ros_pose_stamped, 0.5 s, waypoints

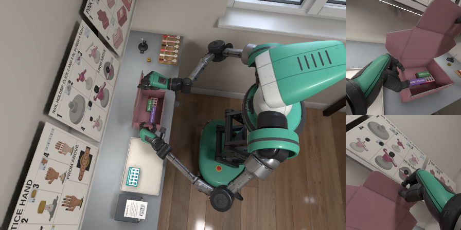R 632 -51 273, 80 0 -60, 60 -1 80, 0, tips 17 40 123, 20 54 126, 6 45 63, -10 41 57, -22 42 51. L 585 72 92, 1 -80 -60, -100 -1 -1, 19, tips 15 -23 124, 15 -71 125, 7 -44 74, -10 -40 66, -22 -39 59. Base. Camera 439 517 1324, 2 -38 -92, -99 -12 3
right_pose: {position: {x: 0.6315, y: -0.0510, z: 0.2728}, orientation: {x: 0.637, y: 0.628, z: 0.318, w: 0.314}}
right_gripper: {position: 0.0000}
right_thumb: {thumb_x: 0.0165, thumb_y: 0.0404, thumb_z: 0.1235}
right_index: {index_x: 0.0197, index_y: 0.0544, index_z: 0.1259}
right_middle: {middle_x: 0.0064, middle_y: 0.0446, middle_z: 0.0627}
right_ring: {ring_x: -0.0102, ring_y: 0.0415, ring_z: 0.0565}
right_little: {little_x: -0.0218, little_y: 0.0418, little_z: 0.0514}
left_pose: {position: {x: 0.5845, y: 0.0722, z: 0.0923}, orientation: {x: 0.633, y: -0.633, z: 0.319, w: 0.311}}
left_gripper: {position: 0.0194}
left_thumb: {thumb_x: 0.0153, thumb_y: -0.0232, thumb_z: 0.1244}
left_index: {index_x: 0.0148, index_y: -0.0714, index_z: 0.1253}
left_middle: {middle_x: 0.0065, middle_y: -0.0438, middle_z: 0.0737}
left_ring: {ring_x: -0.0096, ring_y: -0.0401, ring_z: 0.0661}
left_little: {little_x: -0.0217, little_y: -0.0389, little_z: 0.0593}
base: {forward: 0.0000, left: 0.0000, turn_left: 0.000}

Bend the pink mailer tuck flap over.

right_pose: {position: {x: 0.6164, y: -0.0503, z: 0.2380}, orientation: {x: 0.568, y: 0.563, z: 0.423, w: 0.425}}
right_thumb: {thumb_x: 0.0174, thumb_y: 0.0585, thumb_z: 0.1159}
right_index: {index_x: 0.0195, index_y: 0.0342, index_z: 0.1171}
right_middle: {middle_x: 0.0064, middle_y: 0.0448, middle_z: 0.0625}
right_ring: {ring_x: -0.0102, ring_y: 0.0435, ring_z: 0.0555}
right_little: {little_x: -0.0213, little_y: 0.0412, little_z: 0.0515}
left_pose: {position: {x: 0.5839, y: 0.0723, z: 0.0844}, orientation: {x: 0.636, y: -0.634, z: 0.311, w: 0.313}}
left_gripper: {position: 0.0192}
left_thumb: {thumb_x: 0.0106, thumb_y: -0.0233, thumb_z: 0.1242}
left_index: {index_x: 0.0131, index_y: -0.0716, index_z: 0.1254}
left_middle: {middle_x: 0.0065, middle_y: -0.0439, middle_z: 0.0735}
left_ring: {ring_x: -0.0096, ring_y: -0.0400, ring_z: 0.0662}
left_little: {little_x: -0.0216, little_y: -0.0389, little_z: 0.0594}
